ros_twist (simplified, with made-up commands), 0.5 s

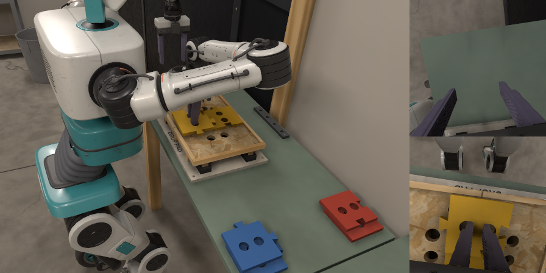R 328 -38 82, 2 12 -99, 11 99 13, 17. L 422 314 131, 0 0 -100, 99 -11 0, 80. Base. Camera -125 -842 707, 42 68 -60, 87 -50 5

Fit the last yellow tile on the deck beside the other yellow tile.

right_twist: {linear: {x: 0.001, y: 0.002, z: -0.013}, angular: {x: -0.23, y: 0.03, z: 0.00}}
right_gripper: {position: 0.015}
left_twist: {linear: {x: 0.000, y: 0.000, z: 0.000}, angular: {x: 0.00, y: 0.00, z: 0.00}}
left_gripper: {position: 0.080}
cmd_vel: {linear: {x: 0.000, y: 0.000}, angular: {z: 0.000}}
